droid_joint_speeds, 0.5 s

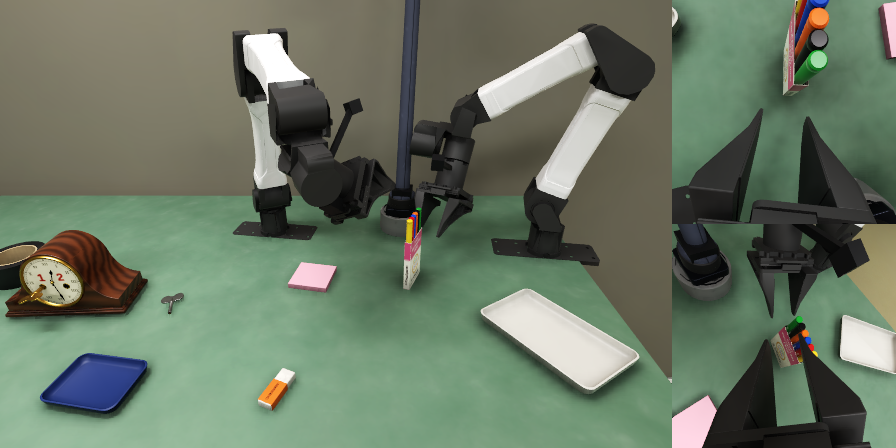R joints 34 12 96 77 40 48, 209 -16 191, -48 61 -64, 41 79 45, 28. L joints 96 -18 140 50 120 -109, 155 65 83, 48 -19 -86, -39 -92 -2, 40. Camera 871 71 464, -86 -23 -46, -23 97 -5

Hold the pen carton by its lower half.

[0.00, 0.00, 0.00, 0.00, 0.00, 0.00, 0.62, -0.27, 0.45, 0.00, -0.47, -0.05, 0.00, 0.47]
